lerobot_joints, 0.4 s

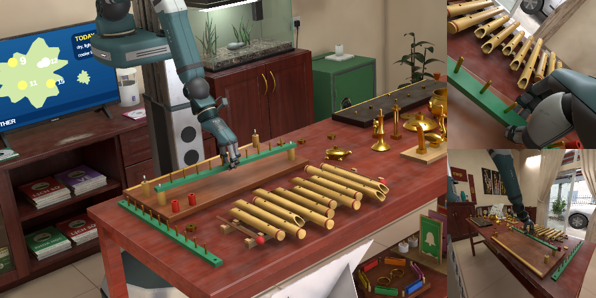R joints -95 67 91 -14 4, -15 600 857, -4 -2 -100, -4 100 -2, 18, tips 15 29 124, 24 62 125, 6 62 125. Torso joints 801. Base. Camera 758 2110 1551, -42 -83 -36, -87 48 -10
{"j1.pos": -95.5, "j2.pos": 67.1, "j3.pos": 91.1, "j4.pos": -13.9, "j5.pos": 3.7, "grip.pos": 19, "thumb_x.pos": 15.2, "thumb_y.pos": 29.2, "thumb_z.pos": 124.1, "index_x.pos": 23.7, "index_y.pos": 62.2, "index_z.pos": 125.5, "middle_x.pos": 6.4, "middle_y.pos": 62.3, "middle_z.pos": 125.3, "t1.pos": 800.8, "forward.pos": 0.0, "left.pos": 0.0, "turn_left.pos": 0.0}

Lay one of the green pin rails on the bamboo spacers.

{"j1.pos": -95.5, "j2.pos": 67.1, "j3.pos": 90.9, "j4.pos": -13.8, "j5.pos": 3.7, "grip.pos": 40, "thumb_x.pos": 15.1, "thumb_y.pos": 19.9, "thumb_z.pos": 124.2, "index_x.pos": 23.8, "index_y.pos": 74.0, "index_z.pos": 125.5, "middle_x.pos": 6.3, "middle_y.pos": 72.8, "middle_z.pos": 125.5, "t1.pos": 800.8, "forward.pos": 0.1, "left.pos": 0.0, "turn_left.pos": 0.0}
